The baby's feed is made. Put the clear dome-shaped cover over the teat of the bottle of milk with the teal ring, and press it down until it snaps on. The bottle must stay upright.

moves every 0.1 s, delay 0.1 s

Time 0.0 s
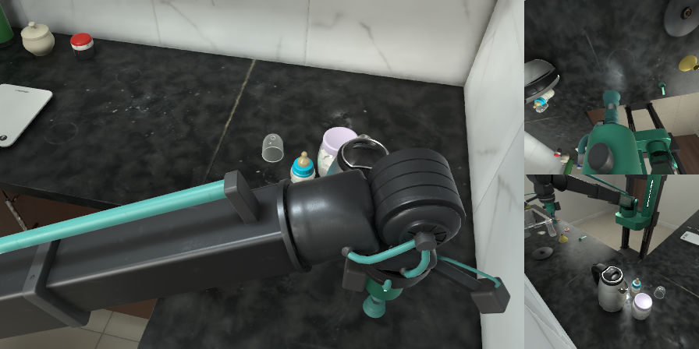C549 R531624310500600500476500403040e508584311

hold
R498500508
R496500521
R494500536
R492501546
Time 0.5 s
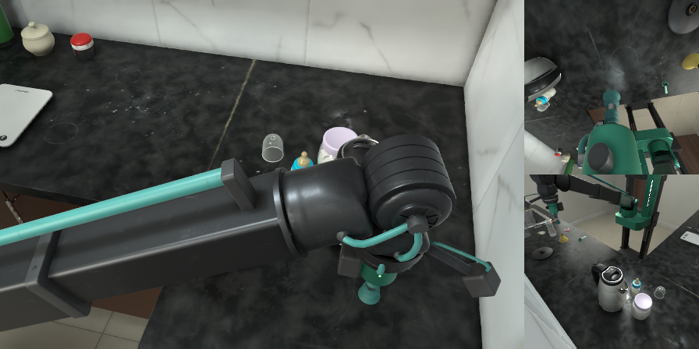C549 R530624316500600500476500403040e507584314

R490502551
R490503554
R490503554
R490504553
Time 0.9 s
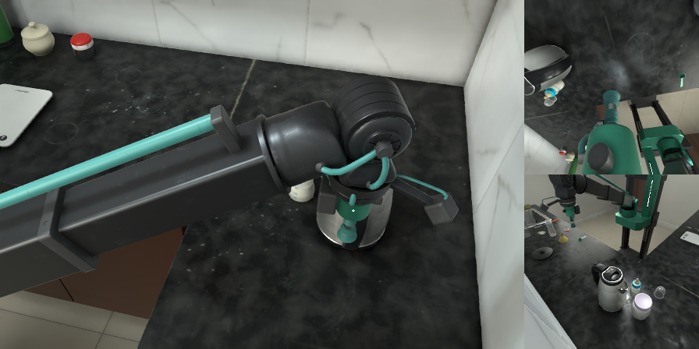C549 R526625338500600500476500403040e503585333

R490505553
R491506553
R491507553
R490508553
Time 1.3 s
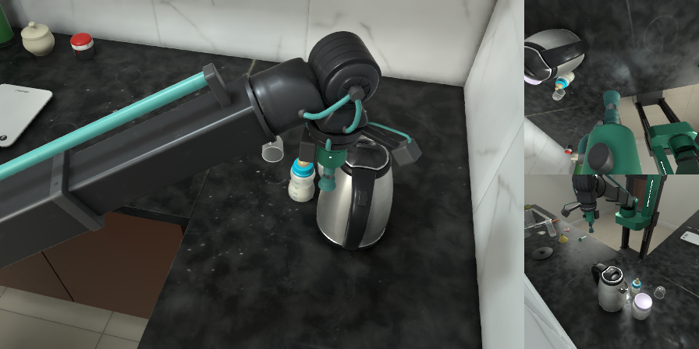C549 R522627361500600500476500403040e500587354

R490509553
R491510553
R491512552
R491513550
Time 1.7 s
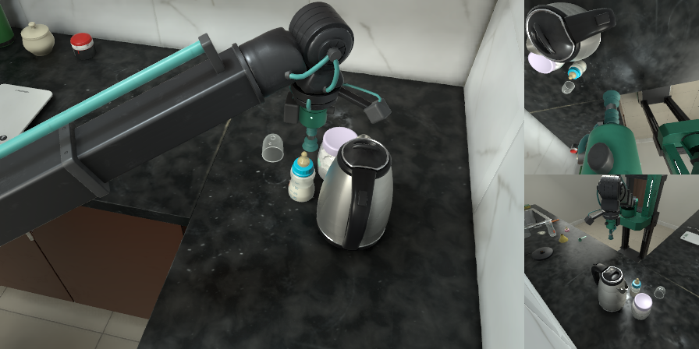C549 R518631384500600500476500403040e496591374

R490514551
R491515550
R491518550
R491520550
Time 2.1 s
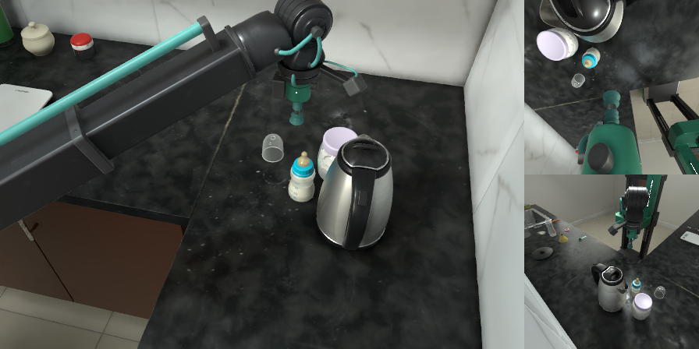C549 R515637406500600500476500403040e493596394

R491522548
R492523547
R492527545
R492529544
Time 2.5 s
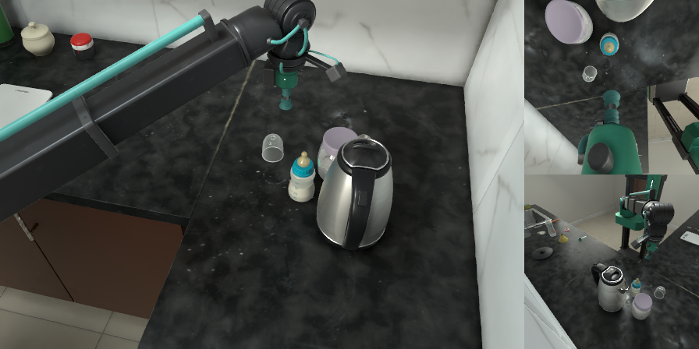C549 R511647427500600500476500403040e490604413

R492533541
R493536538
R494540534
R495544530
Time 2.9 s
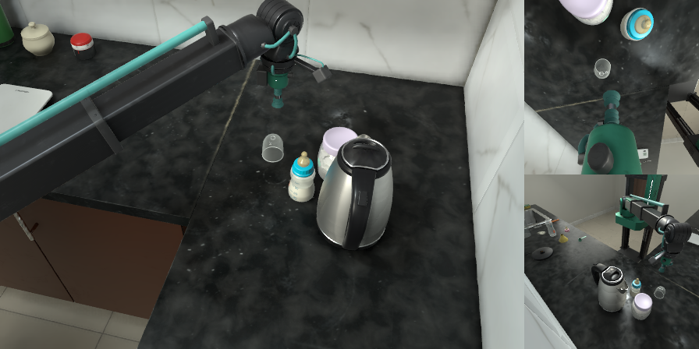C549 R508662444500600500476500403040e488617429

R496544522
R497540514
R498532507
R499525503
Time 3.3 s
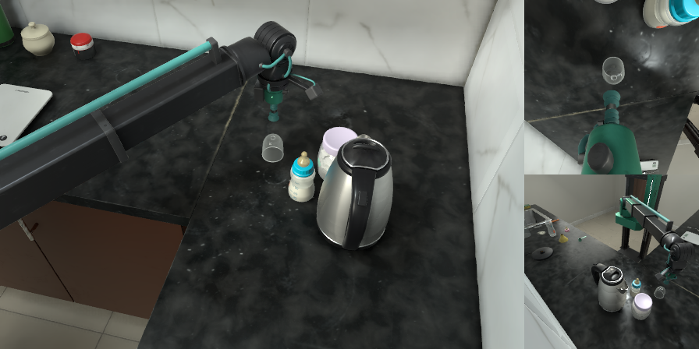C549 R507680452500600500476500403040e486633438

R500514501
R500505500
hold
hold
R500505496500500500460
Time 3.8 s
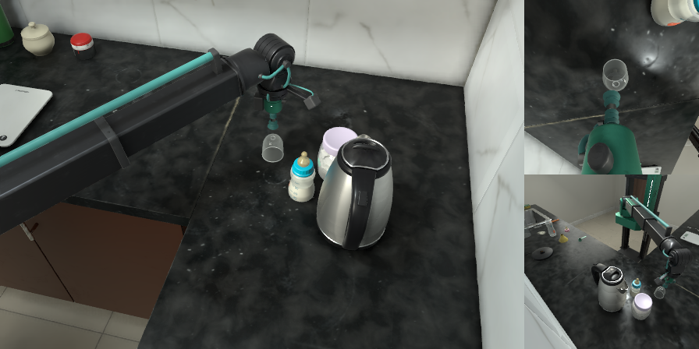C549 R507685453500600500476500403040e486639439

R500511493
R500513494
R500512497
R500509500
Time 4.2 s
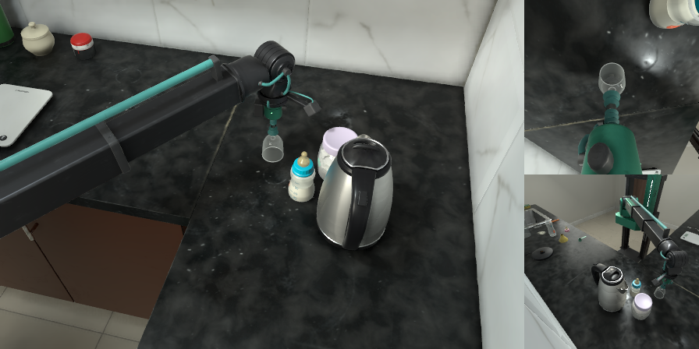C549 R507689451500600500476500403000e486643437

R500507500
R500506500
R500505500
hold
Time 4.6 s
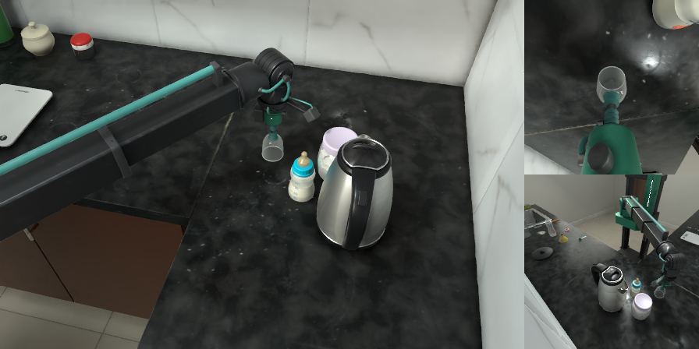C549 R507693451500600500476500403000e486646437

hold
hold
R500501500
R500502500
R500500500
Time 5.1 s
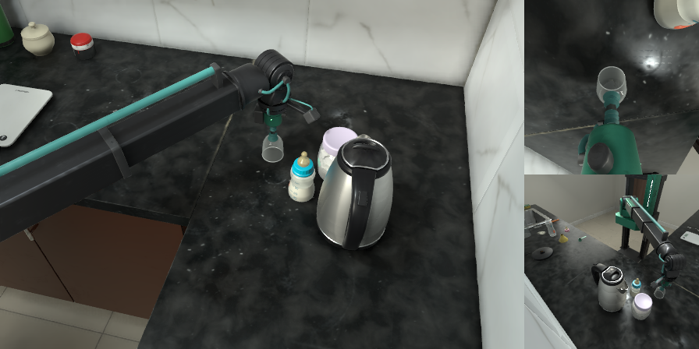C549 R507693451500600500476500403000e486647437

hold
hold
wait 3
R500490500
R500479499
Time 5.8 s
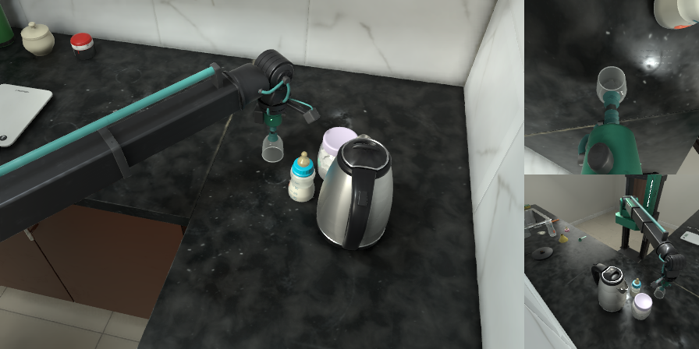C549 R507693451500600500476500403000e486647437

R501467498
R502458496
R504453493
R506451489
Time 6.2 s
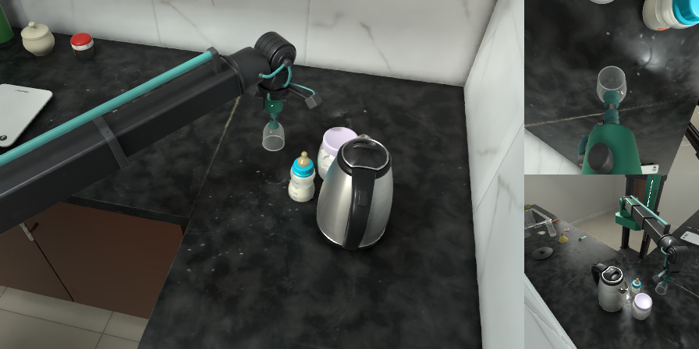C549 R507680450500600500476500403000e487635436

R510454481
R514460473
R518471463
R521483459
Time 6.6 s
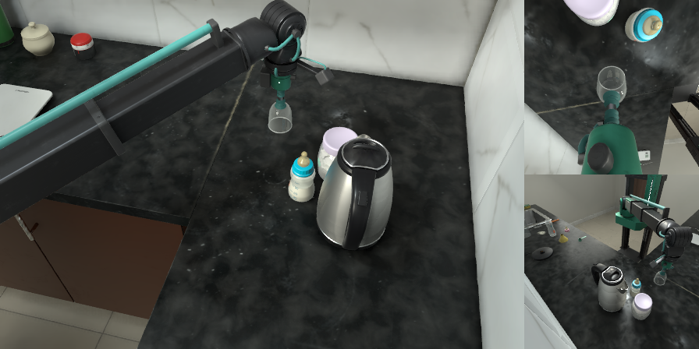C549 R511661442500600500476500403000e490617429

R521493460
R518499465
R513503475
R509503482
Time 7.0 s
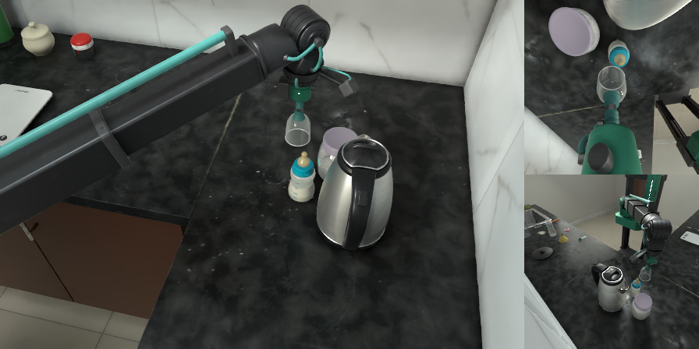C549 R519656426500600500476500403000e498613414

R505502490
hold
hold
hold
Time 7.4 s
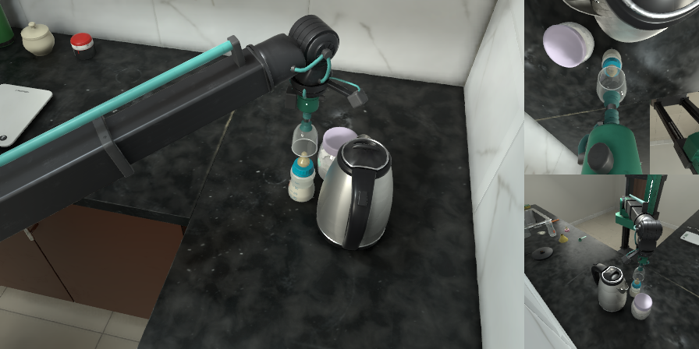C549 R522657421500600500476500403000e500614410

R501508499
R501516498501500501500
R501521499
R500521499
R500519500
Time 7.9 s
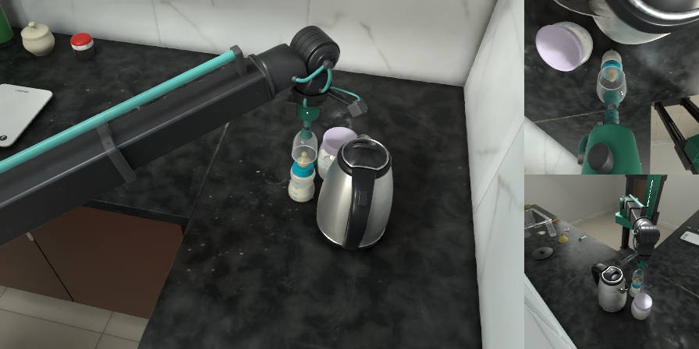C549 R522663420499600501476501403000e500619409

R500515500
R500512500
R500510500
R500510500
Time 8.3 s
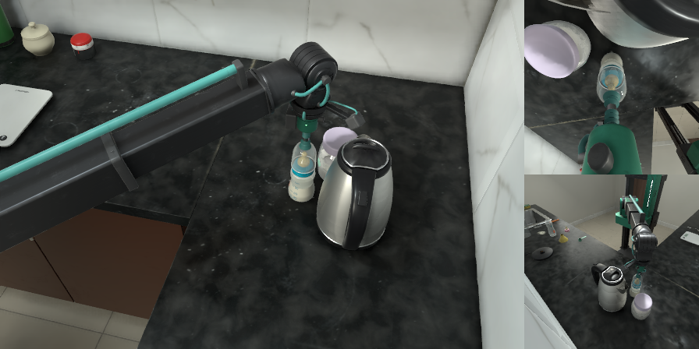C549 R522670420499600501476501403000e500626409

R500509499
R500508499
R501509500
R501512500
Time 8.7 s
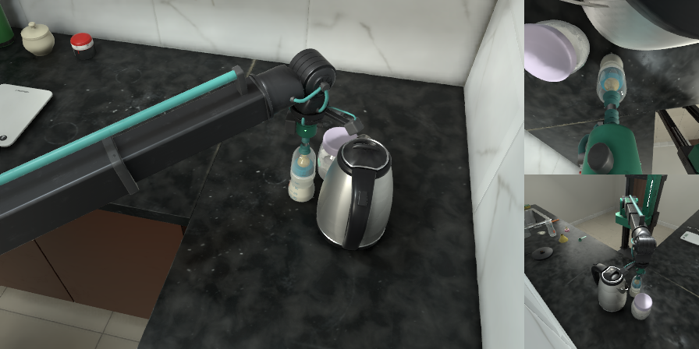C549 R522673420500600501476501403000e500628409

R501514500
R501515500
R501514500
R501513500500500501500
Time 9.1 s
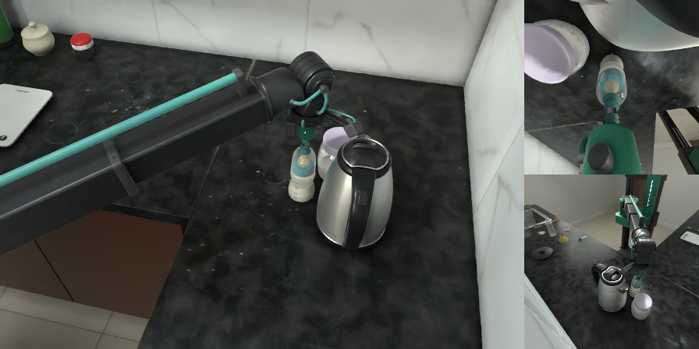C549 R522674420500600501476501403000e500630409

hold
hold
R501509500500500501530
R501507500
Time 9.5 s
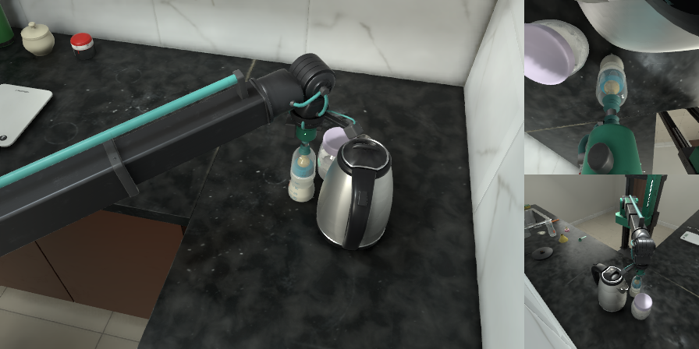C549 R522675420499600501476501403000e500631409

R501504500
R500501500
R501495499500500500500
R501487499
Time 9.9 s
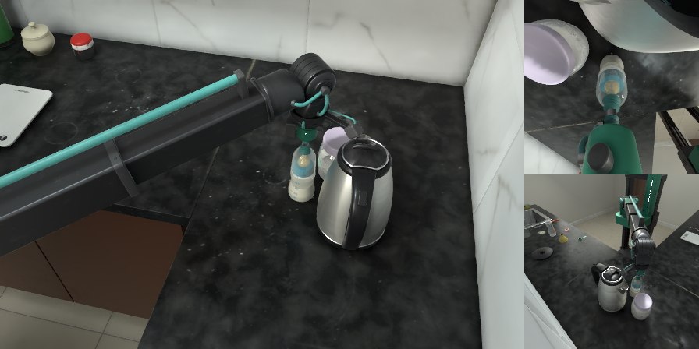C549 R522675420499600501476501403040e500630409

R501475499
R500464499
R500459499
R500461500
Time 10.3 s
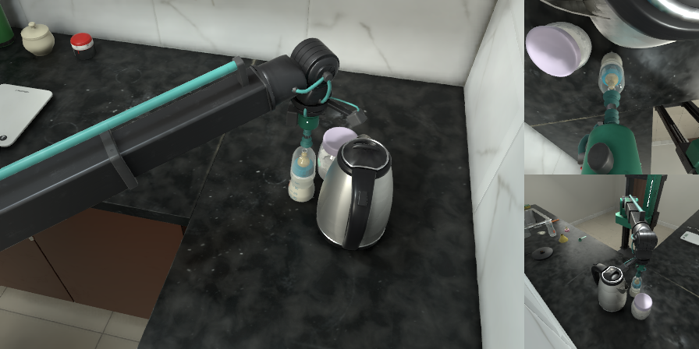C549 R522665420499600501476501403040e501621409

R500476500
hold
hold
hold
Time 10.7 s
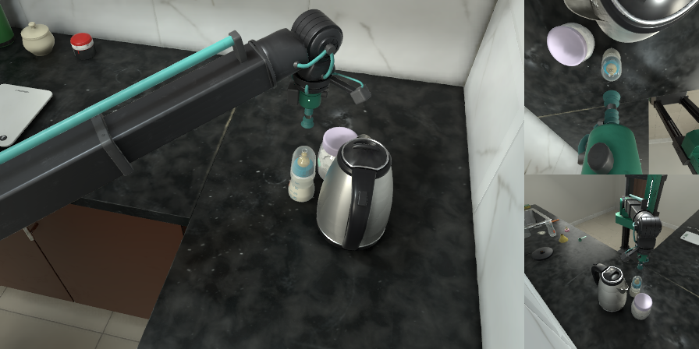C549 R522654420499600501476501403040e501611409

hold
hold
hold
hold
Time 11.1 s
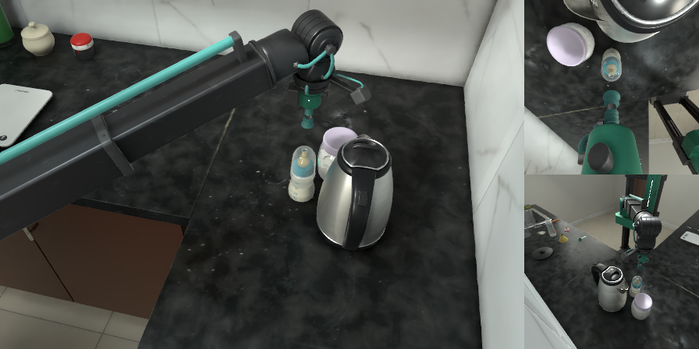C549 R522654420499600501476501403040e501612409

hold
hold
hold
hold
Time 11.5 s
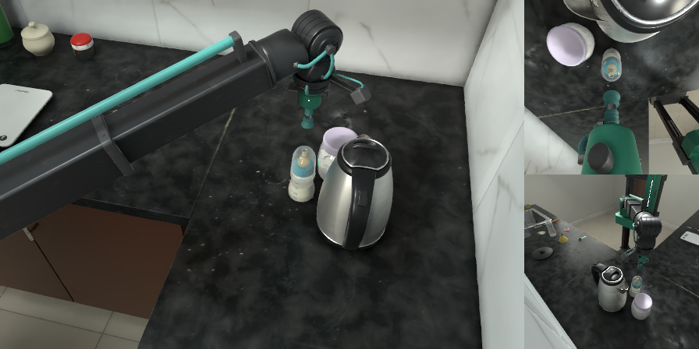C549 R522654420499600501476501403040e501612409

done
